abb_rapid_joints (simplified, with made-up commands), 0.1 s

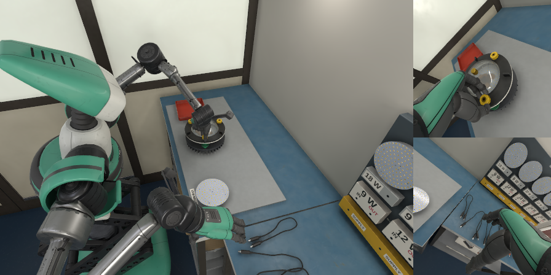R joints 113 110 -70 132 -87 80 -157, 387 -391 1017, 0 0 -100, 100 0 0, 96, tips 15 -12 123, 21 106 124, 4 106 125, -13 107 122, -28 104 102. L joints 133 17 -118 100 99 -102 152, 492 99 907, 0 0 -100, -16 -99 0, 18, tips 15 -30 124, 25 -63 126, 6 -63 125, -10 -42 56, -22 -42 51. Torso joints 166. Base. Camera 296 -664 1605, 19 72 -67, 96 -27 -1
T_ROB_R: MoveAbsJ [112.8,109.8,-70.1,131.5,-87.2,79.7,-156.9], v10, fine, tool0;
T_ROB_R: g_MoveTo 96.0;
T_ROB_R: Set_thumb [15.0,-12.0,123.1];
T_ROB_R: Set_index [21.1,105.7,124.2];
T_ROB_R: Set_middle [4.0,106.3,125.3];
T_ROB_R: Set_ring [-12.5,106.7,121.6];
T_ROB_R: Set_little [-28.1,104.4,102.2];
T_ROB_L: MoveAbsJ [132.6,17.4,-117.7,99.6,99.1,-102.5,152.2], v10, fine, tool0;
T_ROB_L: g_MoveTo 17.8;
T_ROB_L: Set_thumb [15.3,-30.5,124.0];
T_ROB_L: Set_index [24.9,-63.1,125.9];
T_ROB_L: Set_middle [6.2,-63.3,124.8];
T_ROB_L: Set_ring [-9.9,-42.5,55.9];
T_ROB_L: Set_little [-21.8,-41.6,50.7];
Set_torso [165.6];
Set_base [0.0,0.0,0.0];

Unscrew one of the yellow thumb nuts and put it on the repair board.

T_ROB_R: MoveAbsJ [112.7,109.7,-70.3,131.6,-87.4,79.5,-156.7], v20, fine, tool0;
T_ROB_R: Set_thumb [14.9,-12.0,123.1];
T_ROB_L: MoveAbsJ [132.7,11.7,-122.4,87.4,114.3,-105.6,167.4], v500, fine, tool0;
T_ROB_L: g_MoveTo 3.3;
T_ROB_L: Set_thumb [16.7,-43.8,120.0];
T_ROB_L: Set_index [22.7,-52.6,122.8];
T_ROB_L: Set_middle [6.0,-56.7,122.2];
T_ROB_L: Set_ring [-10.0,-42.0,56.5];
T_ROB_L: Set_little [-21.4,-41.6,50.7];
Set_torso [167.0];
Set_base [0.0,-0.1,0.0];
